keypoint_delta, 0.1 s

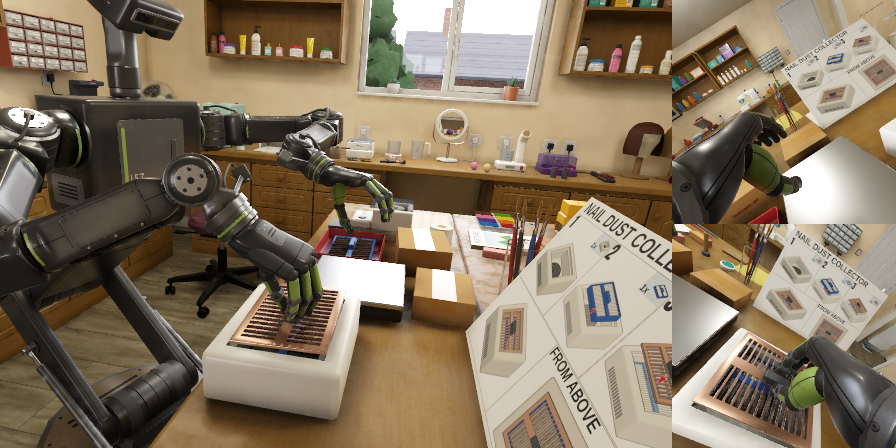R -42 294 548, 13 98 13, 98 -11 -19, 9, tips 16 32 124, 22 56 126, 4 57 126, -12 49 122, -28 51 109. L 77 246 820, 39 87 -31, -84 47 28, 64, tips 15 -7 124, 21 -86 125, 4 -86 125, -13 -87 122, -27 -89 109. Base. Camera 394, 2 30 96, 100 -6 0

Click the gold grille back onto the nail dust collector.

R499506500510500497491502500t502513496i499489496m500497499l500500500 L500500500496502501504498499t500500500m500500500r500501500l500500500 B500500500
